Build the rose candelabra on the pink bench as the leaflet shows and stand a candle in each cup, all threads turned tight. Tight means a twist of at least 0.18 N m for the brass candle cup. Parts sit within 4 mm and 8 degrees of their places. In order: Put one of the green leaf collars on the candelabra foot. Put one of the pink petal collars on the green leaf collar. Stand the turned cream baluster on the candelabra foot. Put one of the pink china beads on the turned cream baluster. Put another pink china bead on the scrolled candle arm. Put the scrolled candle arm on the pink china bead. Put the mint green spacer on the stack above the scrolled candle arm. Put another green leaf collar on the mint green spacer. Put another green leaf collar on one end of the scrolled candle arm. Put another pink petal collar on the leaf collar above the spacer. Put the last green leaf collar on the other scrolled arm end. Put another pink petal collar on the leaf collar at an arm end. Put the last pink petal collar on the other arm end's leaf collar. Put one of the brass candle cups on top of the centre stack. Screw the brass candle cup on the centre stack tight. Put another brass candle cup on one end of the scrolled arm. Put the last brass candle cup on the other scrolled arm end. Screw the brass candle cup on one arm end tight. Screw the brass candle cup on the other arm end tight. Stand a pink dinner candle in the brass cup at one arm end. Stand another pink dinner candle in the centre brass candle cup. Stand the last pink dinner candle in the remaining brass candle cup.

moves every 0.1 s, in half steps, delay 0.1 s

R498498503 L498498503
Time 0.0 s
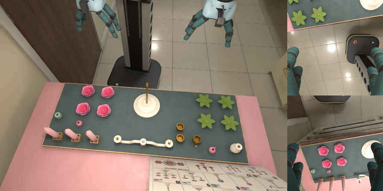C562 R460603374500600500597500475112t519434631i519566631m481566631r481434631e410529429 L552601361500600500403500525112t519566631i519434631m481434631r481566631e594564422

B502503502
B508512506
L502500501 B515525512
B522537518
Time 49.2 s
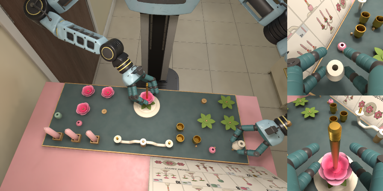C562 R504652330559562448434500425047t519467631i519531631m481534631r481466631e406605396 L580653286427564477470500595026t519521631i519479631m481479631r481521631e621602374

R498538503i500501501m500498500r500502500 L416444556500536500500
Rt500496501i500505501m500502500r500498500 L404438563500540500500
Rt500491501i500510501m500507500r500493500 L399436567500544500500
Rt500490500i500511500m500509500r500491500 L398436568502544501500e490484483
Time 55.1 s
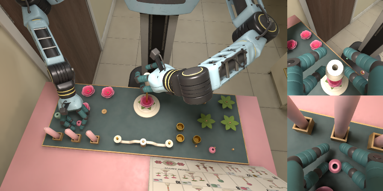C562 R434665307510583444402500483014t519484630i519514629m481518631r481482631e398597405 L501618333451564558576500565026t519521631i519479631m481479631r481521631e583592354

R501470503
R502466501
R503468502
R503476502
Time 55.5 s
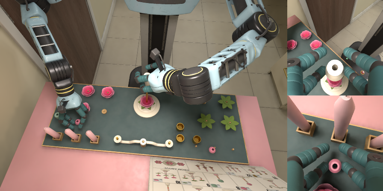C562 R434660307510583444401500483014t519484630i519513629m481518631r481482631e397595405 L501618333451564558576500565026t519521631i519479631m481479631r481521631e583592354

hold
hold
hold
hold
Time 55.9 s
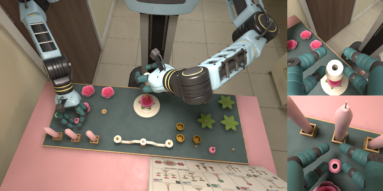C562 R434659307510583445401500483014t519484630i519513629m481518631r481482631e397595406 L501618333451564558576500565026t519521631i519479631m481479631r481521631e583592354

L503522502
L503548502m500516494
L503580502
L502598501
L502608501
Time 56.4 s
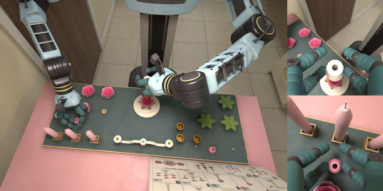C562 R434659307510583445401500483014t519484630i519513629m481518631r481482631e397595406 L501626333451564559576500564026t519521631i519479631m481479631r481521631e583597355

L503610502e486542510
L502602504e484536509
L502590504e483528508
L502566504
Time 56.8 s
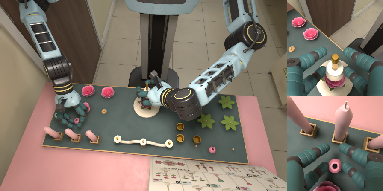C562 R434659307510583445401500483014t519484630i519513629m481518631r481482631e397595406 L501644333451564559577500564026t519521631i519479631m481479631r481521631e581603357

R505496503 L503544502t500506500i500494499m500509495r500491495
R519486511 L503524502t500513501i500487500m500501497r500499497
R540470520500502500500 Lm500498497r500502497
R567450533500504500500 Lt500508500i500491500m500497498r500504498
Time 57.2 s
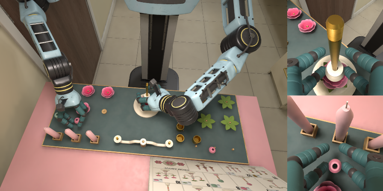C562 R436657308510583445401500483014t519484630i519513629m481518631r481482631e397594406 L501652333451564559576500564045t519531631i519470631m481477629r481522629e580605358

R589436544500506500500 L503498502m500495500r500505500
R602428553500506500500 Lm500493501r500508501
R609424557502508501500 Lm500492502r500509502
R611422557502508501500e514488461 Lm500493502r500507502
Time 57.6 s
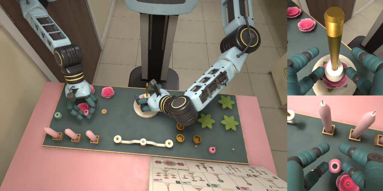C562 R451646316508583444401500487014t519484630i519513629m481518631r481482631e397593405 L502652333451564558576500564052t519534631i519466631m481471629r481529629e580605358

R611422557502508501500 L503498499
R611422557500506500500 L515492486m500497501
R611422557500506500500 L529484471
R611422557500506500500 L544472453r500501500
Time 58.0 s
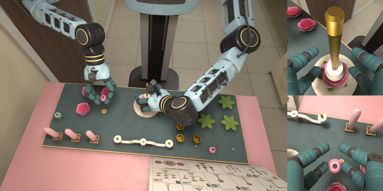C562 R467635324505583444400500490014t519484630i519513629m481518631r481482631e401591396 L502651332451564558576500565052t519534631i519466631m481467631r481533631e579605357

R611422557503508499500 L557468442500496500500t500495500i500505500m500505500r500495500
R615424555503508499500 L567472437500482500500
R618430547502508501500 L575482440498468499500t500495500i500505500
R622448527500508500500 L582492444497456498500i500504500m500504500r500496500
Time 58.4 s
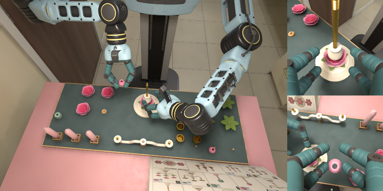C562 R485622333503583444400500495014t519484630i519513629m481518631r481482631e413588381 L511647322448564556573500568044t519530631i519469631m481470631r481530631e582602356

R619470506500508500500 L582496447497452498500t500496499i500507499m500506499r500494499e584496511
R596492491500506500500 L581500449499450497500t500498500i500503500m500503500r500497500
R565504486 L578500447499450497500t500500501i500499500m500499500r500501500
R534504489 L577502448499450497500t500502500i500498500
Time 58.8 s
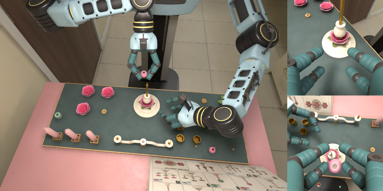C562 R504618333500583444400499500014t519484630i519513629m481518631r481482631e430586370 L526647311434566537549500587037t519527631i519474631m481474631r481526631e596601359

L575504450498450496500t500501500
L575508450498450496500m500499500
L575514450499448497500
R499500502 L575518447498448499500
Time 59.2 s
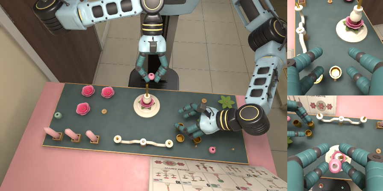C562 R506618332500583444400500500014t519484630i519513629m481518631r481482631e431586369 L539648301428567516521500598040t519528631i519472631m481472631r481528631e606602364

L574524449498448499500
L574526449499450497500
L574528449499450497500e528500519
L573526450501452496500
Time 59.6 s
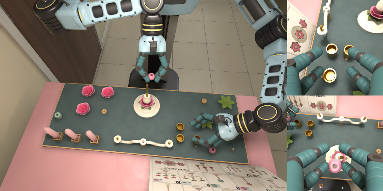C562 R506618332500583444400500499014t519484630i519513629m481518631r481482631e431587369 L550652293427568497496499600040t519528631i519472631m481472631r481528631e612603368

L568526454498454496500
L555520462499462497500
L541514472499470497500
L523508484
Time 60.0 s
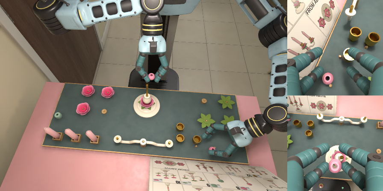C562 R506618332500583444400500499014t519484630i519513629m481518631r481482631e431587369 L561656284431569480471499596040t519528631i519472631m481472631r481528631e615603370

hold
hold
hold
hold
hold
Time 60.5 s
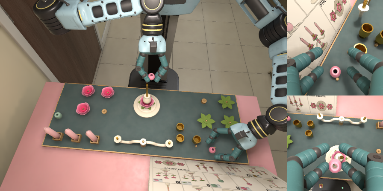C562 R506618332500583444400500499014t519484630i519513629m481518631r481482631e431587369 L563657283432570476466500594040t519528631i519472631m481472631r481528631e616603370

hold
R495500504 L495496504
hold
hold
L496498502
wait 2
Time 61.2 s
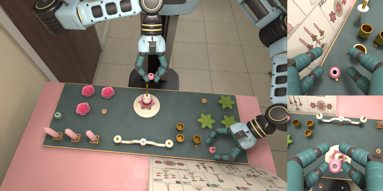C562 R506618332500583444400500499014t519484630i519513629m481518631r481482631e431587370 L562657283432570476466500594040t519528631i519472631m481472631r481528631e616603370

hold
R490500493
R484502484
R480502479
R481504482
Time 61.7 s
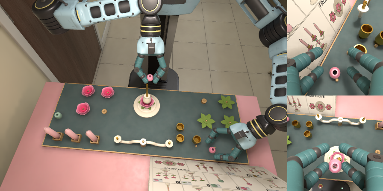C562 R504618330500583444400500499014t519484630i519513629m481518631r481482631e429587370 L562657283432570476466500594040t519528631i519472631m481472631r481528631e615603370

R486506488
R493512495
R497514501
R499516502
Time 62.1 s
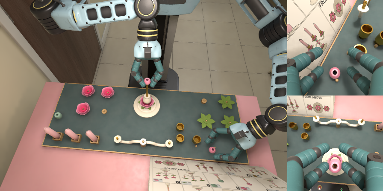C562 R503620328500583444400500499014t519484630i519513629m481518631r481482631e428588371 L562657283432570476466500594040t519528631i519472631m481472631r481528631e616603370

hold
R498506503
hold
hold
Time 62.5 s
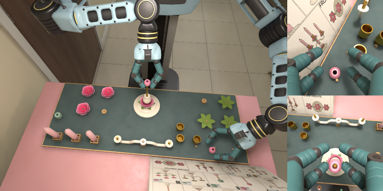C562 R503622329500583444400500499014t519484630i519513629m481518631r481482631e428588371 L562657283432570476466500594040t519528631i519472631m481472631r481528631e615603370

hold
R499520502i500501500m500496499 L501518503
R499542502r500504499 L501538503
R499570502t500499500m500497499 L501546503500498500500
R499584502i500501500r500503499 L499540502t500494500i500506500m500506500r500495500
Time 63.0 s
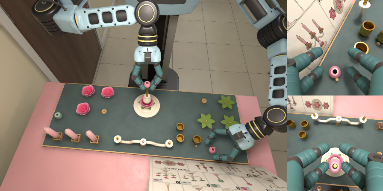C562 R503627328500583444400500500014t519484630i519514629m481518631r481482631e428591372 L563662283432569476466500594040t519528631i519472631m481472631r481528631e614605370

R498584503 L498524503t500498500i500502500m500502500r500499500
R497574505 L498510503498500499500t500498500i500504500m500503500r500497500
R498554503i500501500 Lt500495500i500505500m500505500r500496500
R498536503i500501501m500498500 Lt500495500
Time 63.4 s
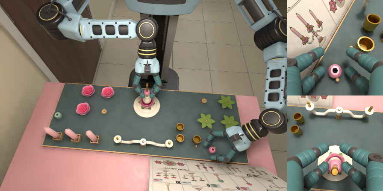C562 R503640328500583444400500500016t519483630i519515629m481518630r481482631e427596373 L562665283432569475466500594032t519524631i519476631m481476631r481525631e613607370

R498520503t500497501i500504501m500501500r500499500 Lt500495500i500505500r500496500
Rt500492501i500510501m500507500r500493500 Lt500496500i500505500m500505500r500496500
Rt500488501i500513501m500511500r500489500 Lr500496500
Ri500511501 Li500502500r500496500
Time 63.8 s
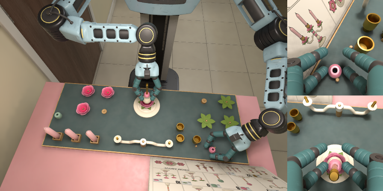C562 R502643328500583444400500500030t519476631i519522631m481523631r481477631e427598373 L562665283433570475466500594020t519518631i519482631m481481631r481520631e613607370

R501498503 Li500502499m500502499r500498499
Rm500503500 Lt500499499i500502499m500503499
Ri500502500 Lr500498499
hold
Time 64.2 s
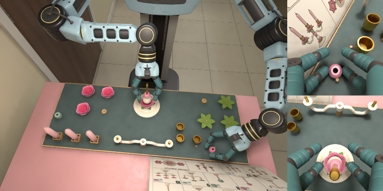C562 R503643329500583444400500499042t519471631i519529631m481529631r481471631e427598373 L562665283433570475466500594017t519517630i519484630m481482631r481520630e613607370

L499492502r500498500
R498498506 L499486502
R498492521 L501476503
R498486542 L501470503
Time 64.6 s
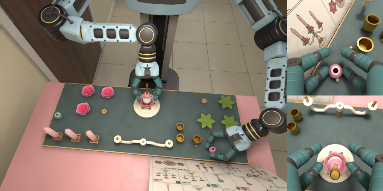C562 R503643329500583444400500499043t519471631i519530631m481529631r481471631e427598373 L563664283433570475466500594016t519517630i519484630m481482631r481520631e614606370

R498478564 L498466503
R498468574t500505500i500495500m500496500r500505500 L498466503
R497444558506490502500 L498476503
R496420534509478504500t500505500i500495500m500496500
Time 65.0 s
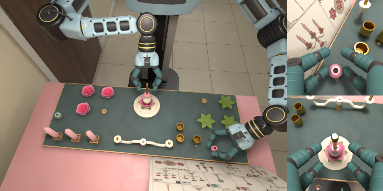C562 R503638340501583444400500498037t519474631i519527631m481527631r481473631e426596374 L563658283433570475466500594016t519517630i519484630m481482631r481520631e615604370

R495400504515466506500t500504500i500495500m500496500r500504500 L499494502
R494388484516460508500t500503499i500496499
R494382469518456510500i500496499m500497499r500503499
R495380465518454510500t500502500m500498500r500502500
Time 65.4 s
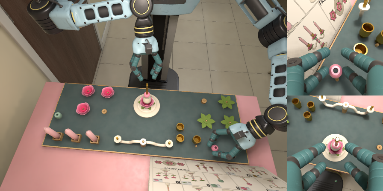C562 R502618338509588454404496474028t519478630i519522630m481523630r481477630e423587374 L563658283433570475466500594016t519517630i519484630m481482631r481520631e615604370

R496380466517454511500i500497500m500498500r500502500
R496384466515454510500t500501500i500498500
R496398463514456512500t500499501i500501501m500500501r500500501
R497420459513456513500t500499500
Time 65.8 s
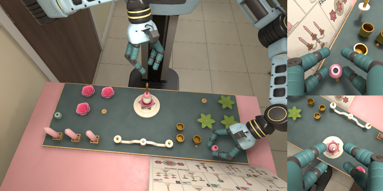C562 R502602333513592464412494452025t519479631i519520631m481522631r481479631e425578372 L563658283433570475466500594016t519517630i519484630m481482631r481520631e615604370

R495464451511454515500
R495510443510454517500
R495558433509456516500
R494592428506456516500
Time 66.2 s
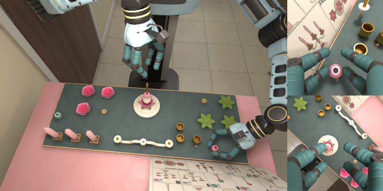C562 R501600323513596475429491430027t519478631i519522631m481522631r481478631e431575370 L563658283433570475466500594016t519517630i519484630m481482631r481520631e615604370

R493614425506456516500
R493622425503456517500
R492622427502458518500
R492622427500458517500
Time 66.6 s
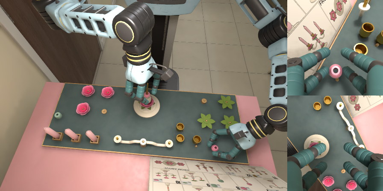C562 R500622309508598482452488413027t519478631i519522631m481522631r481478631e436582367 L563658283433570475466500594016t519517630i519484630m481482631r481520631e616604370

R492622427499456519500
R495622426499456519500
R495618429496458519500
R495610433496460517500
